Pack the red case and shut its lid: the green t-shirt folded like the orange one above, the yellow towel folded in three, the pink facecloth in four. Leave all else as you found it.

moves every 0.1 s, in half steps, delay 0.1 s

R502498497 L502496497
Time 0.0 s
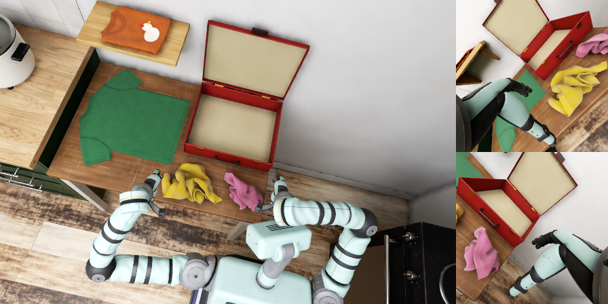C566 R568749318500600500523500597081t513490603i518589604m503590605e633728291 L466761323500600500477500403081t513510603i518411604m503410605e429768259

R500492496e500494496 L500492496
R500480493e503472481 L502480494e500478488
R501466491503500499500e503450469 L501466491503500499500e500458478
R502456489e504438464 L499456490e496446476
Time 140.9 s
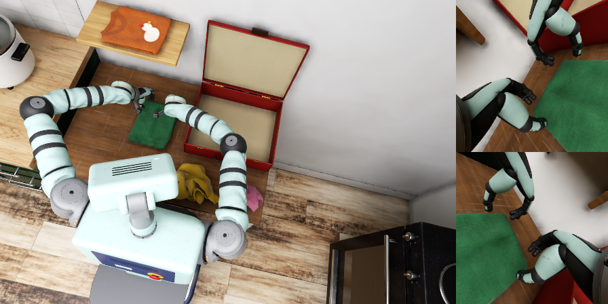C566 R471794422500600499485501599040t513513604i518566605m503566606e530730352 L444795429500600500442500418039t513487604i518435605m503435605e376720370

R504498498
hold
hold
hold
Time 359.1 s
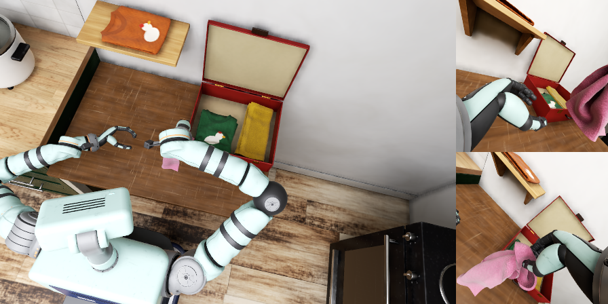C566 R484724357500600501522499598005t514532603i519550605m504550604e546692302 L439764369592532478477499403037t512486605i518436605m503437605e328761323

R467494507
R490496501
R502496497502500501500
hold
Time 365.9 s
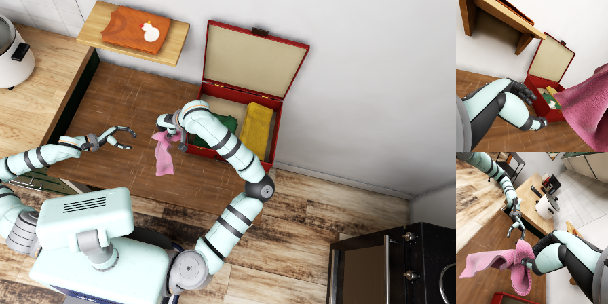C566 R476722358500600500409500543002t518534603i515551605m502546604e547716314 L439764369592532478477499403037t512486605i518436605m503437605e328761323

R498496496500472500500
R498496496500472500500
R497496498500472500500
R498496499500472500500
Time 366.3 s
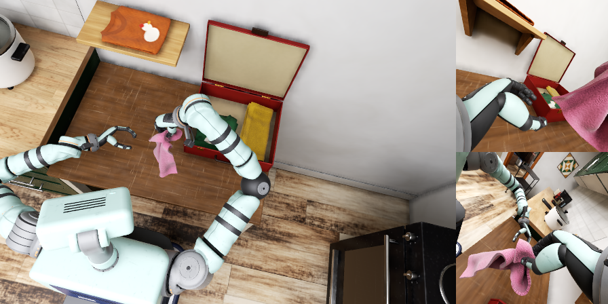C566 R476721358500600500403500525002t518535603i514551605m502546604e545717316 L439764369592532478477499403037t512486605i518436605m503437605e328761323

R499496497500476500500
R500496496500486500500
R500496496
hold
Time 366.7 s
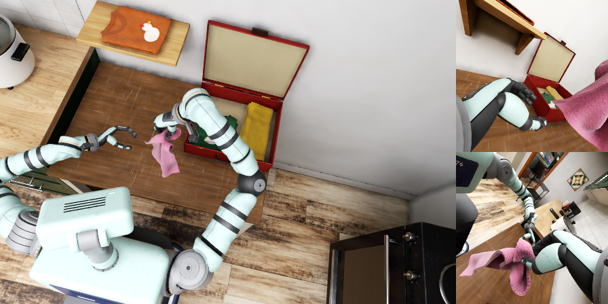C566 R475721358500600500401500511001t519535603i514551605m503546604e543718318 L439764369592532478477499403037t512486605i518436605m503437605e328761323

hold
hold
hold
hold
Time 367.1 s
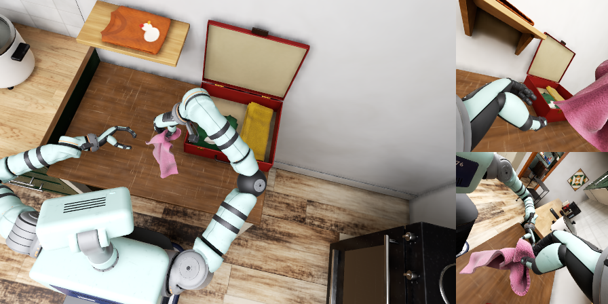C566 R475721358500600500401500511001t519535603i514551605m503546604e543718318 L439764369592532478477499403037t512486605i518436605m503437605e328761323

hold
hold
hold
hold
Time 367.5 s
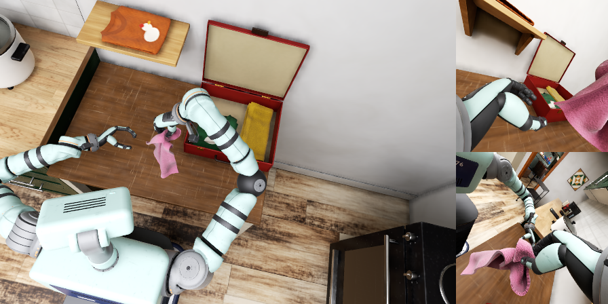C566 R475721358500600500401500511001t519535603i514551605m503546604e543718318 L439764369592532478477499403037t512486605i518436605m503437605e328761323

hold
hold
hold
hold
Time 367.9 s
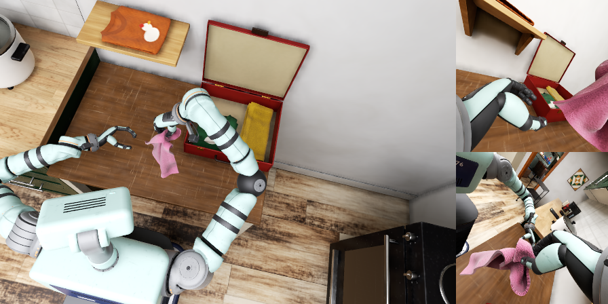C566 R475721358500600500401500511001t519535603i514551605m503546604e543718318 L439764369592532478477499403037t512486605i518436605m503437605e328761323

hold
hold
hold
L503494499504504498500t500499500i500501500
L506492502509506494500
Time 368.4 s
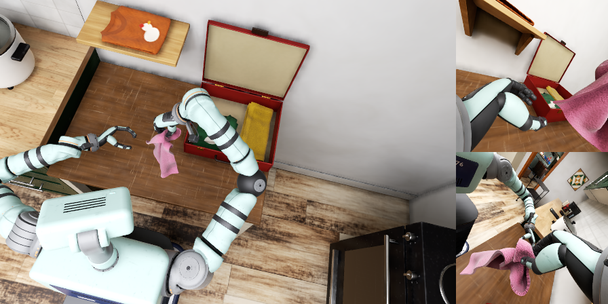C566 R475721358500600500401500511001t519535603i514551605m503546604e543718318 L439764369592532478476500403037t512486605i518436605m503437605e328761323

L508490503509506494500
L510490504507506493500
L511492502507508493500
L513492499507508493500
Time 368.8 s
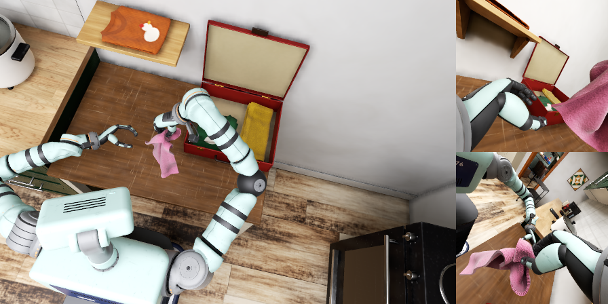C566 R475721358500600500401500511001t519535603i514551605m503546604e543718318 L441763370593528475472507404035t513485605i518437605m503437605e329759326

L514492497509506494500
L514494497509506494500t500499500i500501500m500501500
L517494496507506493500
L517494496507506493500e515502514
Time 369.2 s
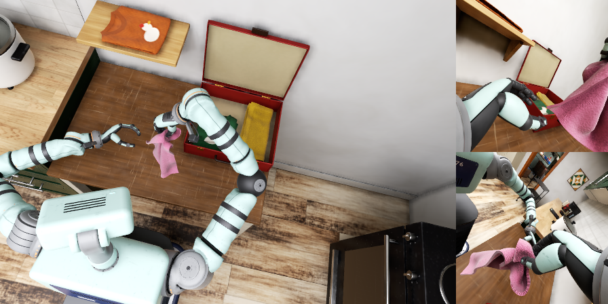C566 R475721358500600500401500511001t519535603i514551605m503546604e543718318 L443762370593525472468514406035t513485605i518437605m503437605e330757328

L518494495509506494500e518522509
L519494493509506494500t500498499e521538504
L521496492505506496500i500501500m500501500
L523498491t500498500i500502500m500502500
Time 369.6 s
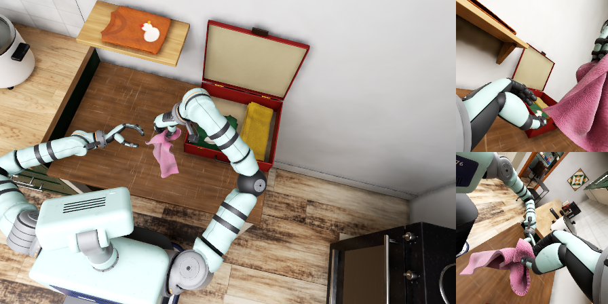C566 R475721358500600500401500511001t519535603i514551605m503546604e543718318 L447761369592522469464521409033t513484605i518438605m503438605e333760329

L526498488503500499500t500494499i500503499e516492520
L533496485t500499500i500502500m500502500e528536508
L535496482500500500500t500495500i500503500e539570499
L531496484t501488498i499508499m500505499e537564498
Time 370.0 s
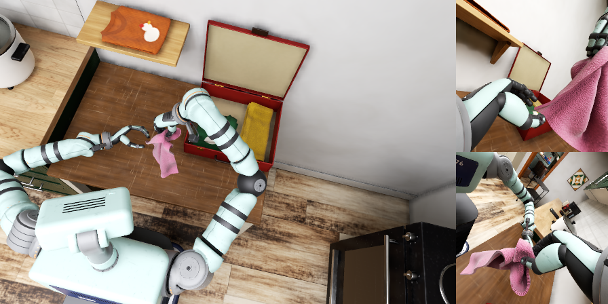C566 R475721358500600500401500511001t519535603i514551605m503546604e543718317 L453761368592522468463523410027t513479604i518440605m503439605e337763332

L520496491t500499500i500501500m500501500e524534499
Lt500503500e511510502
hold
Lt500500501i500501501m500502501
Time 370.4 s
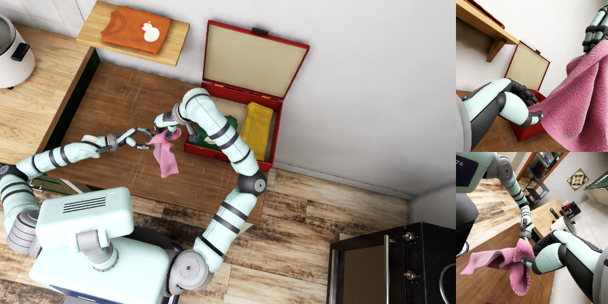C566 R475721358500600500401500511001t519535603i514551605m503546604e543718317 L457761366592522468463522410021t513476604i518443605m503442605e342772331

Li500504500m500505500
Lt500496500
Lt500495500i500506500m500506500
Lt500495500m500505500
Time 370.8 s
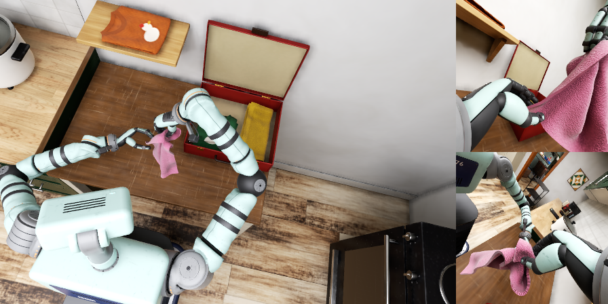C566 R475721358500600500401500511001t519535603i514551605m503546604e543718318 L457761366592522468463522410018t513476604i518446605m503446605e342773331

Li500505500m500505500
Lt500496500i500506500m500506500
Lt500495500i500506500m500505500
Li500506500m500505500
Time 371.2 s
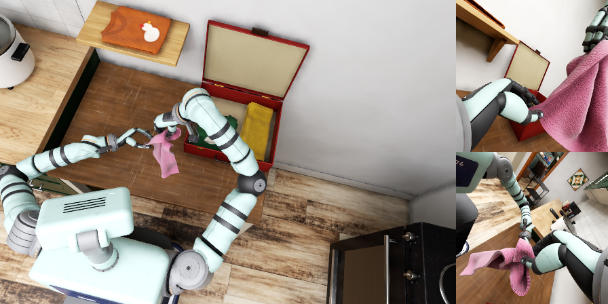C566 R475721358500600500401500511001t519535603i514551605m503546604e543718318 L457761366592522468463522410008t513471605i518451605m503451605e342773331

Lt499495500i500506500m500506500
Lt499495500i500506499m500506500
Lt500494499i500507498m500506499
Li499504499m500502499
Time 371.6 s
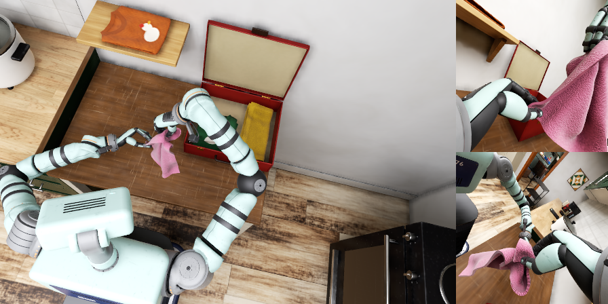C566 R475721358500600500401500511001t519535603i514551605m503546604e543718318 L457761366592522468463522410001t513469606i518455606m503457607e342773331

Lt501483494i498512495m501507496
Lt503472487i497519491m501510494
Lt504465482i497524488m501513493
Lt504466482
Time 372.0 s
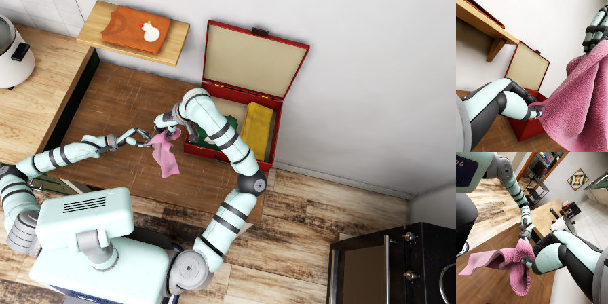C566 R475721358500600500401500511001t519535603i514551605m503546604e543718318 L457761366592522468463522410000t513468605i518456606m504458606e342772331

hold
hold
hold
hold
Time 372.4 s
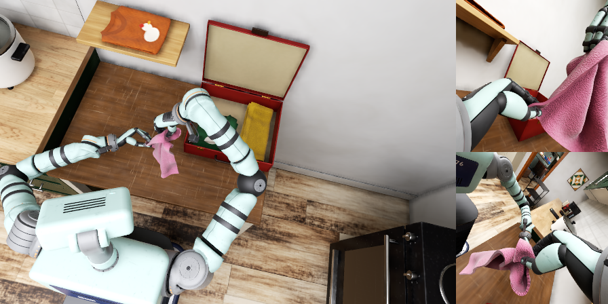C566 R475721358500600500401500511001t519535603i514551605m503546604e543718318 L457761366592522468463522410000t512467605i518456606m504459606e342773331

hold
hold
hold
hold
R501500498502506501500 L488480500500496507500
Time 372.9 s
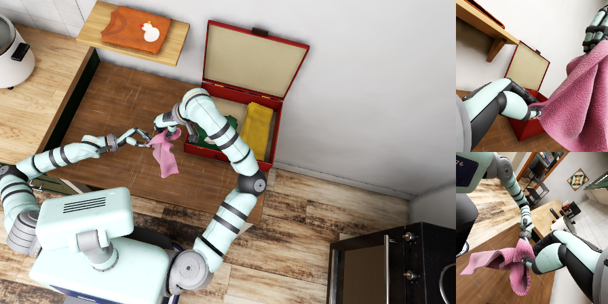C566 R475721358500600500401500511001t519535603i514551605m503546604e543718318 L457761366592522468463522410000t512467605i518456606m504459606e342773331

R501506498502512501500 L477466502498494515500
R500508496500516500500 L475462503498492518500
R500508496500516500500 L475460503498492518500
R499508497500516500500e506514499 L477460502498492518500
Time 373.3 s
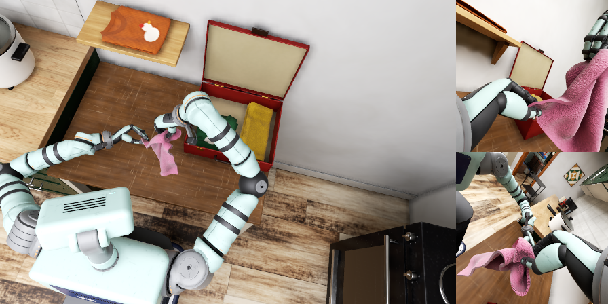C566 R475723358500600500402500519001t519535603i514551605m503546604e544719317 L453756367591529471465518408000t512467605i518456606m504459606e339768331

R501508498499516502500 L479460503498492518500
R501510498499516502500 L480458502498494518500
R501510498500518500500i502479491 L480458502500494519500
R499510497497518501500 L481458500498494518500
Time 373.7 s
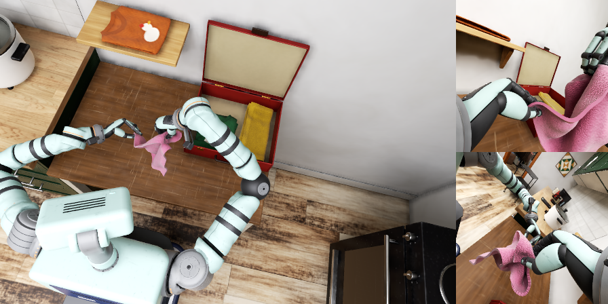C566 R475726358499600500405499532002t518535603i515551605m502546604e547721315 L447747369587543476469511406000t512467605i518456606m504460605e334752334

R499510497496518502500 L483458501498494518500
R498512499495518504500 L485458502498494518500
R498514499495520504500t498526486 L486458500499494516500
R496514500493520503500 L486458500499494516500
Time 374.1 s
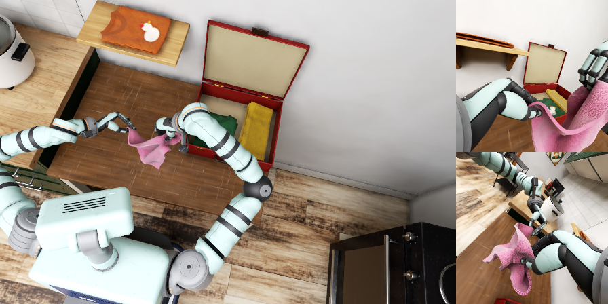C566 R475728358498600497410499544002t519534603i517551605m503547604e548722314 L443740369582553479472506404000t512467605i518457606m504460605e333742335

R494514498493518503500 L487456501498494518500
R494514498495518504500 L488456500498496518500
R496512500496518502500 L489460498499496516500
R497506498 L494474498499496509500
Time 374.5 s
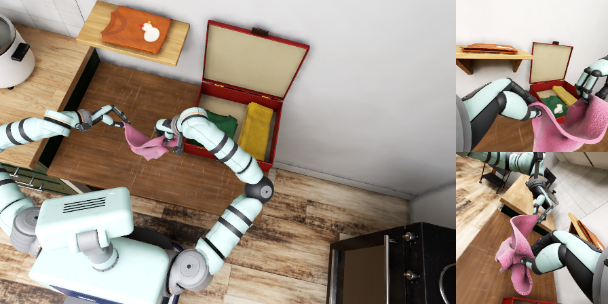C566 R473732359495600493418499557002t519534603i517551605m503547604e549723314 L440731370576563482475502403000t512467605i518457606m504460605e334731336

R499500497499502502500
hold
hold
hold
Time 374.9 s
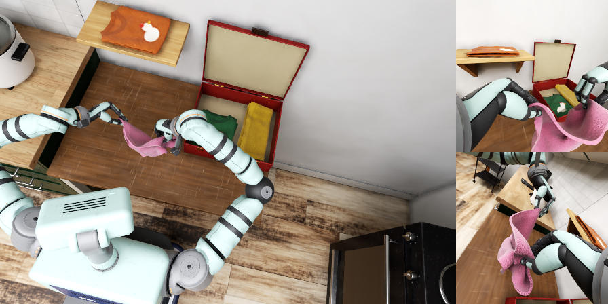C566 R473733359493599492420499560002t518534603i517551605m503547604e549723313 L439729370573566483477500403000t512467605i518457606m504460605e334728337

L502496497
R499498497501502498500t498523489i499482493m501494497
Rt496511496i500489497m501498499 L503498499
Rt495493500i501502499m501508500 L501498498501502503500
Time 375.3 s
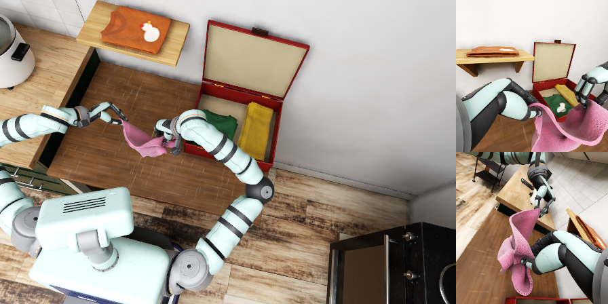C566 R473733359494600492421500561002t518534603i517551605m503547604e549723313 L439729370573566483477500403000t512467605i518457606m504460605e335728337

Rt495486501i503507500m501512501
Rt494485500i501508499m501513500 L501496498500500500500
Rt495487500i501508500m500509501
Rt498494500i500503500m500503500
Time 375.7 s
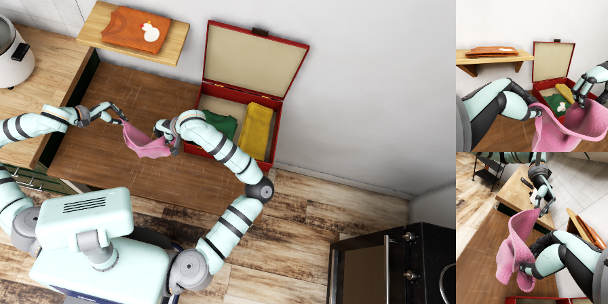C566 R473734359494600493421500561022t514523604i518557605m504557605e549723313 L439729370573566482476500403000t512467605i518457606m504460605e335728337

Rt500498500i500501500
Rt501498500i500503500m500502500
hold
hold
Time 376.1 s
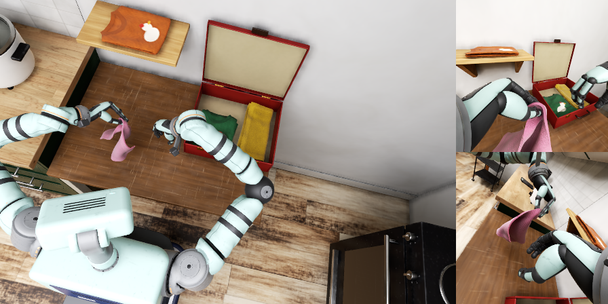C566 R473733359494600493421500561032t512516604i518561605m504561605e549723313 L439729371573566482476500403000t512467605i518457606m504460605e335728337

Rt500498500i500502500m500503500
Rt500498500i500502500m500503500
hold
hold
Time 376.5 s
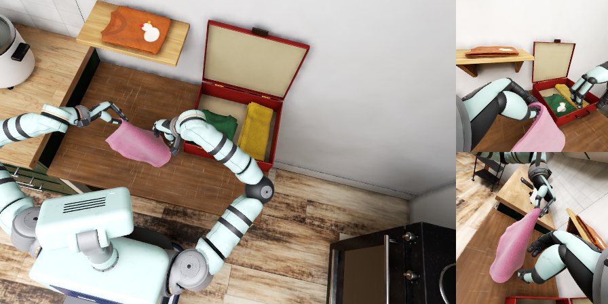C566 R473733359494600493421500561038t512514604i518564605m504565605e549723313 L439729371573566482476500403000t512467605i518457606m504460605e335728337

R502496497499502502500t501501500i499500500
R513492494495508504500t501506500i499497500m500498500 L498492496
R523488493493516507500t500501500i500498500 L497486498
R526488493492520509500t500506500i500496500 L497484498
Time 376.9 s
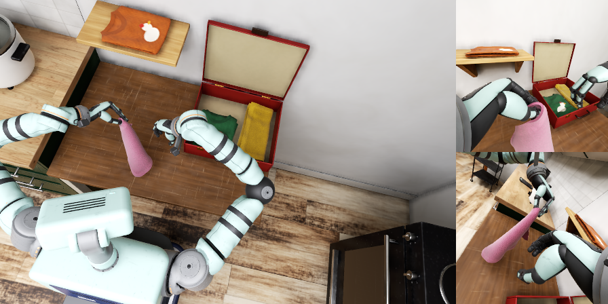C566 R474733359492599491422500563037t513515604i517564605m504565605e550722313 L439728371573566482476500403000t512467605i518457606m504460605e335727337

R524490492492522509500t500497500i500502500m500501500 L497484498
R523492493490522508500 L498486499
R520494494490522508500t500495500 L498488499
R518498495492520512500 L499490497
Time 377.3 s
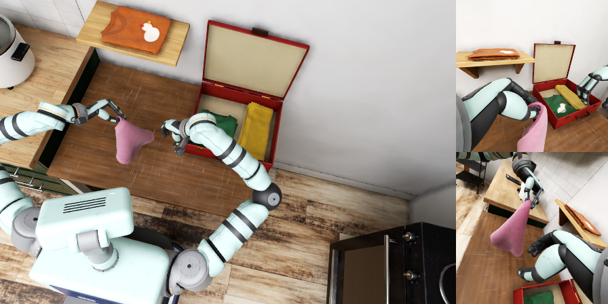C566 R479731357483598486435500576036t513516604i517564605m504565605e556721307 L438725371573566482477500403000t512467605i518457606m504460605e335726337

R518500495493518515500 L499490497
R518504495493518515500 L498492499
R518508495493518515500 L497494498
R515510495492518516500 L498494496
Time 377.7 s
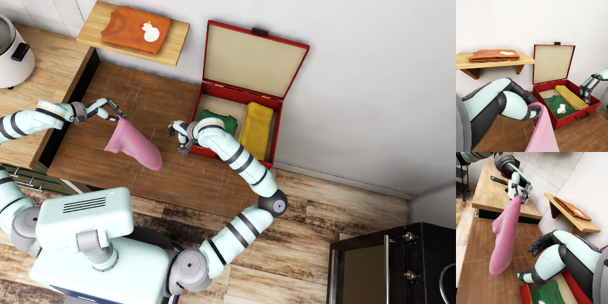C566 R483732357470594484447498585039t513514604i517565605m504565605e561724302 L438724371573566482476500403000t512467605i518457606m504460605e334725336

R515512495492518516500 L499492497
R515516495495518516500 L498492499
R514518497495518516500t500501500m500499500
R512518496493518515500 L499494497
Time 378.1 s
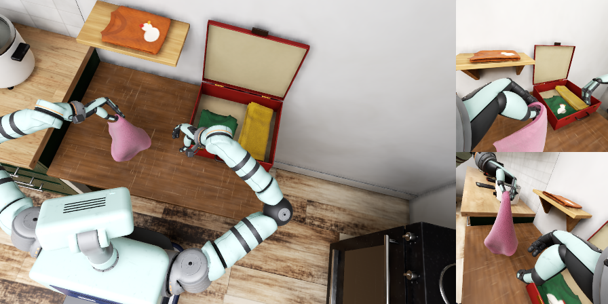C566 R485736356457589484460497592039t513513604i517565605m504565605e565728296 L437723371573566482476500403000t512467605i518457606m504460605e334725336

R511518498493518515500t500502500i500499500 L497494498
R508520498492518516500t500501500
R508520498492518516500 L499496497
R508520498493518515500 L499494497
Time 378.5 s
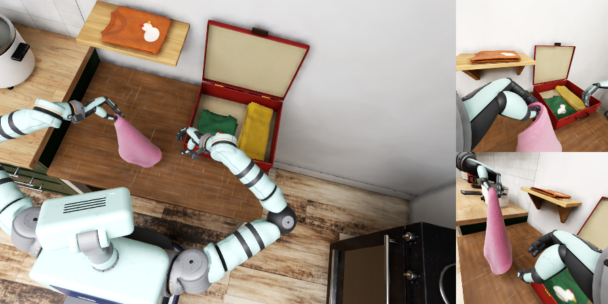C566 R487740356444582486474498596037t513515604i517564605m504564605e569731291 L437723371573566482476500403000t512467605i518457606m504460605e334725336

R506520499495518516500
R504520498498518518500 L499494497
R501520498500516519500e506532483
R500520500502514520500
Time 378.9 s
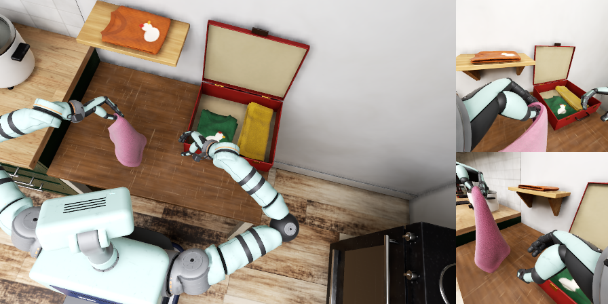C566 R488745356434575491486499599037t513515604i517564605m504564605e571734287 L437722371573566482476500403000t512467605i518457606m504460605e334725336

R498522499500514522500t500501500i500499500 L501496498
R497522501500514522500t500500501 L501494498
R496524502502514520500 L499494497
R494526501502514520500
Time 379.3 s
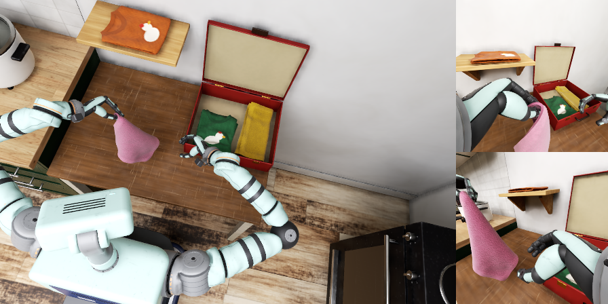C566 R487750357421562501498497600036t513515605i517563605m504564605e572743281 L437722371573566482477500403000t512467605i518457606m504460605e334724336

R493526500502514520500 L499496497
R490526501502514520500t500500499 L499494497
R489526502500514519500m500499500
R489528502499516521500
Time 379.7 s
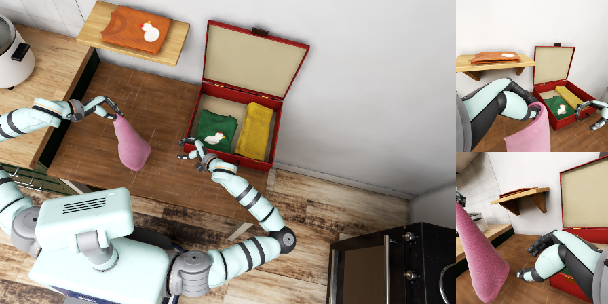C566 R486755358414551509508497600036t513515605i517563605m504564605e572750279 L437721371573566482476500403000t512467605i518457606m504460605e335724336

R486530503500516522500 L499496497
R483528504502514520500
R486526503503512518500
R492516502501508513500 L499496497
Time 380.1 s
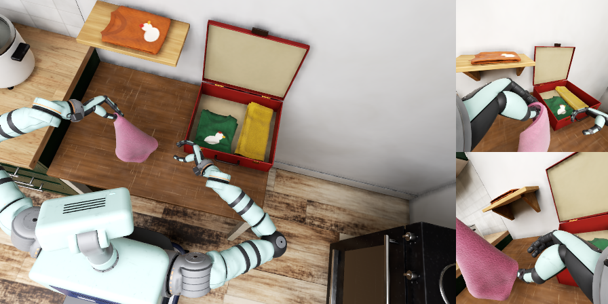C566 R483762360409536519520499598036t513515604i517563605m504563605e568765277 L437721371573566482476500403000t512467605i518457606m504460605e335724336

R497504498500504504500
hold
hold
hold
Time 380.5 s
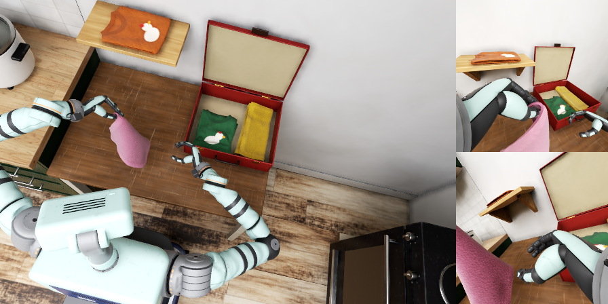C566 R482764360408531522524500597036t513515604i517563605m504563605e565771276 L437721371573566482476500403000t512467605i518457606m504460605e335724336

hold
hold
hold
hold
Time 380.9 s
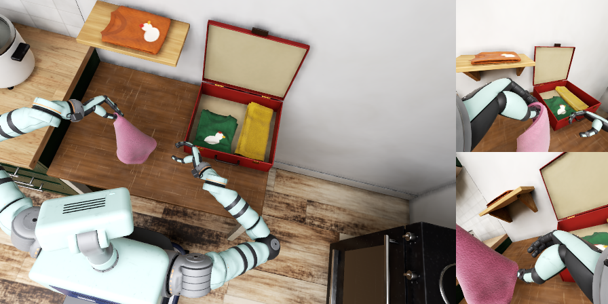C566 R482764360408532522524500597036t513515604i517563605m504563605e565771276 L437721371573566482476500403000t512467605i518457606m504460605e335724336

hold
hold
hold
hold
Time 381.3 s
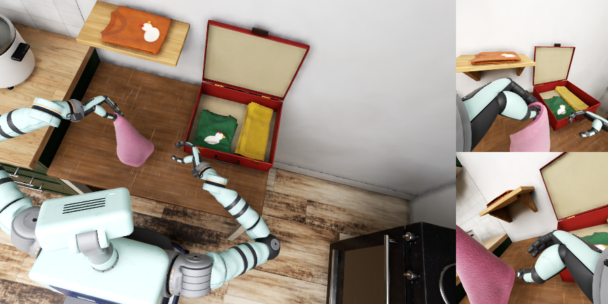C566 R482764360408532522523500597036t513515604i517563605m504563605e565771276 L437721371573566482476500403000t512467605i518457606m504460605e335724336

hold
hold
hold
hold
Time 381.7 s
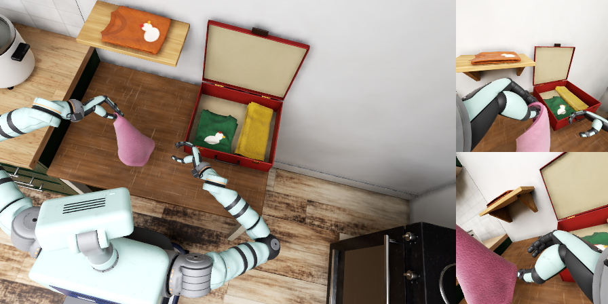C566 R482764360408532522523500597036t513515604i517563605m504563605e565771276 L437721371573566482476500403000t512467605i518457606m504460605e335724336

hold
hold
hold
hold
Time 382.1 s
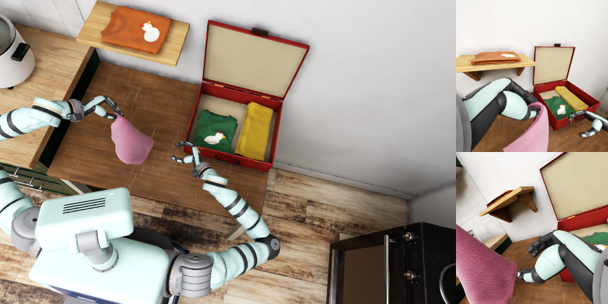C566 R482764360408532522523500597036t513515604i517563605m504563605e565771276 L437721371573566482476500403000t512467605i518457606m504460605e335724336

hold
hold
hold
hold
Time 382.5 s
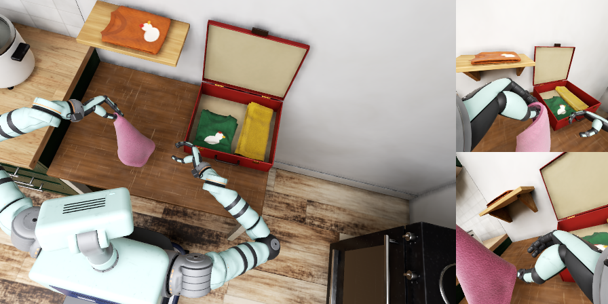C566 R482764360408532522523500597036t513515604i517563605m504563605e565771276 L437721371573566482476500403000t512467605i518457606m504460605e335724336

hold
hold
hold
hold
